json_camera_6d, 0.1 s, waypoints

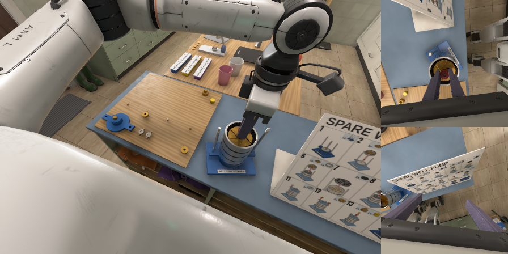R 481 59 151, 0 58 81, 62 63 -45, 128. L 149 9 413, 0 58 81, -41 74 -53, 23. Base. Head 23 54. Camera 1359, 0 -58 -81
{"right": {"position": [0.481, 0.059, 0.151], "rotation": [0.781, -0.507, 0.365, 0.625, 0.635, -0.455], "gripper": 0.128}, "left": {"position": [0.149, 0.009, 0.413], "rotation": [0.913, 0.330, -0.239, -0.407, 0.744, -0.529], "gripper": 0.023}, "base": [0.000, 0.000, 0.000], "head": [0.398, 0.950]}

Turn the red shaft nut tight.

{"right": {"position": [0.481, 0.059, 0.151], "rotation": [0.777, -0.511, 0.367, 0.629, 0.632, -0.453], "gripper": 0.128}, "left": {"position": [0.148, 0.008, 0.413], "rotation": [0.629, 0.635, -0.449, -0.777, 0.510, -0.368], "gripper": 0.013}, "base": [0.000, 0.000, 0.000], "head": [0.383, 0.933]}
